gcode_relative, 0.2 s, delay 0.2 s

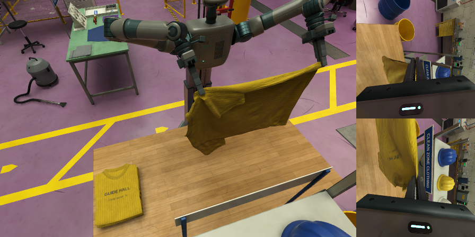R 642 -282 714, 64 20 -74, 77 -16 62, 5. L 638 323 715, 71 1 -71, 71 1 71, 4. Base. Camera 1207 -523 1248, -64 15 -75, 28 96 -4

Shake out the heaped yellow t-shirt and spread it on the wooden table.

T1 G91 G1 X-2.6 Y0.8 Z-25.1 A-0.1 B0.0 C0.1 S6.6
T2 G91 G1 X-2.5 Y-0.4 Z-25.5 A0.0 B0.0 C0.0 S0.0
